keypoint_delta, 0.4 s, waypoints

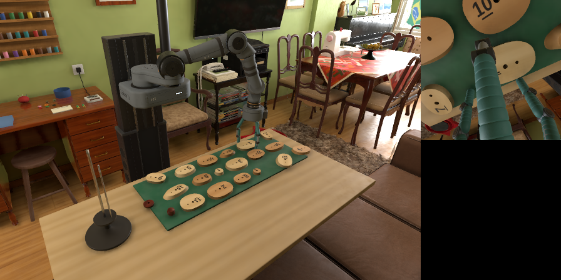R 203 705 1228, -2 100 -2, -60 -3 -80, 104. Base. Camera 1526, 0 49 87, 100 1 0

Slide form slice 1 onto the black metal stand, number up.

R500504500490499486512501515 B500500500
